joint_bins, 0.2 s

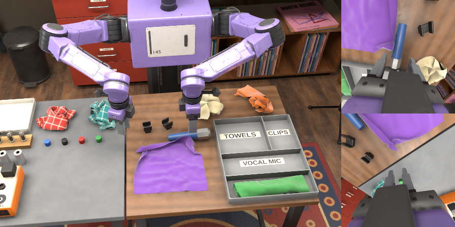R joints 122 43 63 97 -35 -103 13, 506 -200 123, 0 0 -100, 91 -41 0, 24. L joints 115 24 70 96 -39 -94 4, 471 46 87, 0 0 -100, -100 0 0, 61. Torso joints 617. Base. Camera 1461 -80 1177, -69 4 -72, 8 100 -2

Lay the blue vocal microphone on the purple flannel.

128 128 128 128 128 128 128 65 128 134 126 132 125 129 125 166 128 128 128 128
